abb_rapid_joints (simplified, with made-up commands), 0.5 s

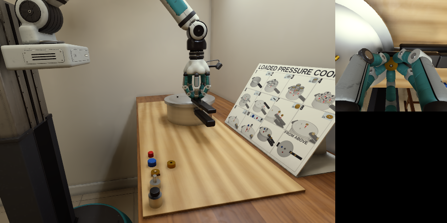R joints 7 47 94 0 39 137, 628 -67 149, 0 0 -100, -81 -59 0, 20, tips 0 -18 146, 17 -5 145, 11 15 146, -11 14 145, -17 -6 146. Torso joints 862. Base. Camera 375 -828 328, 16 94 -30, 98 -18 -4
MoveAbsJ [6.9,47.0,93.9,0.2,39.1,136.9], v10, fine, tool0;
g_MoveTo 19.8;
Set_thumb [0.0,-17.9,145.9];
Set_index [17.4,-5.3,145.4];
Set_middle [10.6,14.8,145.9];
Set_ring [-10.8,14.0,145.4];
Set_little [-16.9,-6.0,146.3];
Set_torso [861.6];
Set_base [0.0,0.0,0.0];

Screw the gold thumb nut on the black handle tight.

MoveAbsJ [6.8,46.7,94.0,-0.1,39.3,160.0], v10, fine, tool0;
g_MoveTo 21.3;
Set_thumb [0.0,-19.2,146.0];
Set_index [18.4,-5.5,145.5];
Set_middle [11.2,15.8,146.1];
Set_ring [-11.0,14.9,145.5];
Set_little [-17.5,-6.1,145.8];
